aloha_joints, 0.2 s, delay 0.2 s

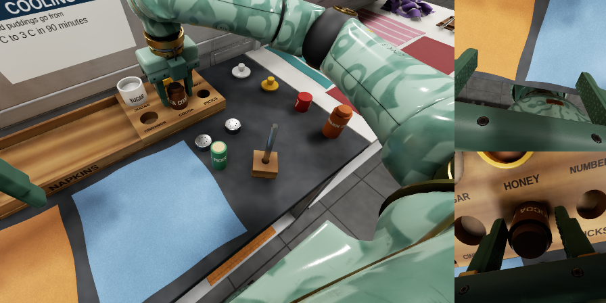R joints 98 33 -73 91 122 -123 98, 595 -166 62, 9 1 -100, 1 -100 0, 53. L joints 138 41 -94 126 155 -109 120, 389 138 181, 0 0 -100, 0 -100 0, 110. Torso joints 184. Base. Head -34 54. Camera 199 -41 385, 48 -33 -81, -57 -82 0
[2.413, 0.709, -1.634, 2.201, 2.708, -1.908, 2.094, 1.00, 1.717, 0.569, -1.283, 1.585, 2.130, -2.150, 1.711, 0.48, 0.184, 0.000, 0.000, 0.000, -0.601, 0.949]

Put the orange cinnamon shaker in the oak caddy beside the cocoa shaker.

[2.413, 0.707, -1.634, 2.201, 2.708, -1.908, 2.094, 1.00, 1.858, 0.664, -1.313, 1.662, 2.313, -2.220, 1.765, 0.51, 0.184, 0.000, 0.000, 0.000, -0.601, 0.948]
